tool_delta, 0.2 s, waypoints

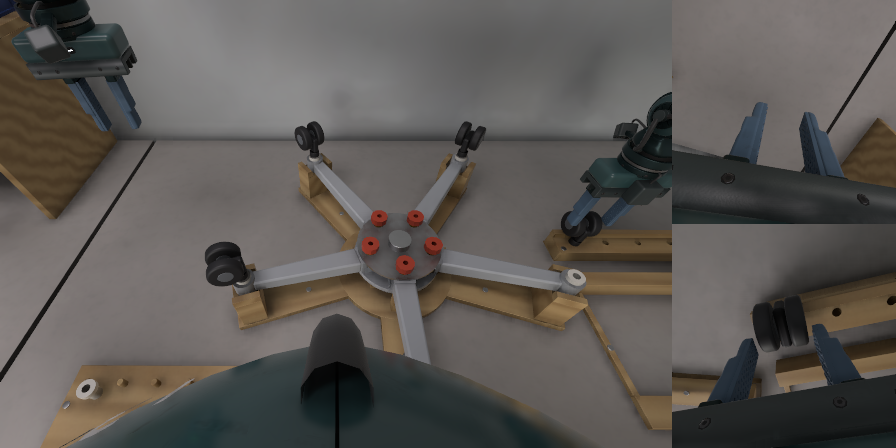R 474 432 389, -1 100 -1, 100 1 0, 54. L -329 256 430, 0 100 0, -99 0 -15, 33. Base. Head 0 49. Camera 527, 0 76 65, 100 0 0

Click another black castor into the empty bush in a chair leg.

R500500511500500500500 L500500499 B500500500
